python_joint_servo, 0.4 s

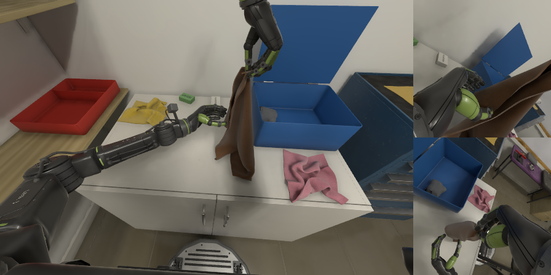R joints 134 4 -127 59 130 -107 140, 516 -88 384, 6 28 -96, -18 -94 -28, 0, tips 13 46 122, 26 54 125, 4 58 126, -12 51 122, -28 52 110. L joints 55 36 -74 95 -2 -3 150, 548 -36 184, -1 -99 -10, -100 1 -1, 54, tips 15 -12 124, 21 -82 126, 4 -82 126, -13 -82 122, -28 -84 109. Torso joints 388. Base. Head 3 49. Camera 102 5 574, 66 3 -75, 5 -100 0
right.servo_j([2.342, 0.063, -2.211, 1.025, 2.262, -1.869, 2.435])
right.gripper.move(0.000)
right.move_thumb(0.013, 0.046, 0.122)
right.move_index(0.026, 0.054, 0.125)
right.move_middle(0.004, 0.058, 0.126)
right.move_ring(-0.012, 0.051, 0.122)
right.move_little(-0.028, 0.052, 0.110)
left.servo_j([0.957, 0.625, -1.286, 1.651, -0.036, -0.044, 2.619])
left.gripper.move(0.054)
left.move_thumb(0.015, -0.012, 0.124)
left.move_index(0.021, -0.082, 0.126)
left.move_middle(0.004, -0.082, 0.126)
left.move_ring(-0.013, -0.082, 0.122)
left.move_little(-0.028, -0.084, 0.109)
torso.move(0.388)
base.move(0.000, 0.000, 0.000)
head.move(0.049, 0.850)

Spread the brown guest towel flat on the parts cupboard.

right.move_thumb(0.019, 0.072, 0.107)
right.move_index(0.020, 0.039, 0.117)
right.move_middle(0.005, 0.047, 0.120)
left.servo_j([0.955, 0.619, -1.285, 1.651, -0.037, -0.051, 2.616])
left.gripper.move(0.044)
left.move_thumb(0.015, -0.018, 0.124)
left.move_index(0.021, -0.077, 0.126)
left.move_middle(0.004, -0.076, 0.126)
left.move_ring(-0.013, -0.076, 0.122)
left.move_little(-0.028, -0.078, 0.109)
head.move(0.048, 0.850)
